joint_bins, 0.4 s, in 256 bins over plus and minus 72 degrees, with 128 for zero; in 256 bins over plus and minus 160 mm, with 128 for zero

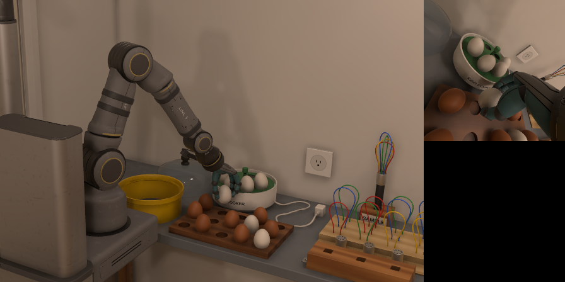R joints 19 14 -7 132 3 -3 -1, 428 -165 918, 0 0 -100, 89 -46 0, 36, tips 13 15 104, 18 64 105, 3 63 105. Torso joints 577. Base. Camera -1160 -934 1701, 84 43 -33, 47 -88 3

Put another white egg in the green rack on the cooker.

78 131 89 106 94 154 187 67 128 128 128 128 128 128 128 128 128 127 128 128 128
